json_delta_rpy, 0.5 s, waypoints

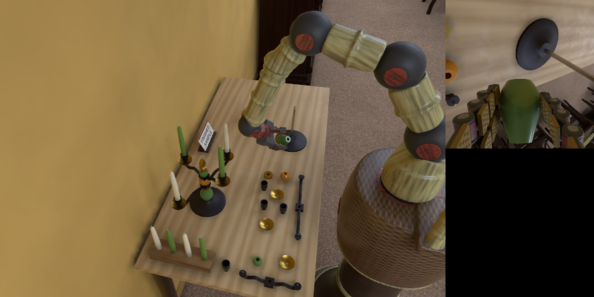R 477 -250 187, -31 -61 -73, 24 -79 57, 49. Base. Camera 291 799 1177, 28 -66 -70, -94 -35 -5

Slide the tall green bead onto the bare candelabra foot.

{"arm": {"position": {"x": -21.0, "y": -141.3, "z": 57.8}, "rotation": {"roll": 15.1, "pitch": 30.2, "yaw": 7.0}, "grip": 0.34}}
